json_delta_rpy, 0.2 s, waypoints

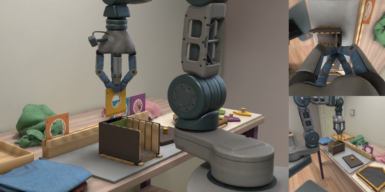R 425 -239 990, 1 0 -100, 35 -94 1, 5, tips 0 -11 158, 12 0 158, 0 13 157, -12 0 157. Base. Camera 61 1061 1248, 21 -96 -21, -98 -21 2

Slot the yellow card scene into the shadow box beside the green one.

{"arm": {"position": {"x": -25.3, "y": 6.2, "z": -3.1}, "rotation": {"roll": 0.3, "pitch": 0.5, "yaw": 0.0}, "grip": 0.00, "thumb": {"thumb_x": 0.0, "thumb_y": 7.0, "thumb_z": -3.5}, "index": {"index_x": -10.1, "index_y": 0.0, "index_z": -5.3}, "middle": {"middle_x": 0.0, "middle_y": -7.2, "middle_z": -3.5}, "ring": {"ring_x": 8.2, "ring_y": 0.0, "ring_z": -4.5}}, "base": {"forward": 0.3, "left": 0.0, "turn_left": 0.0}}
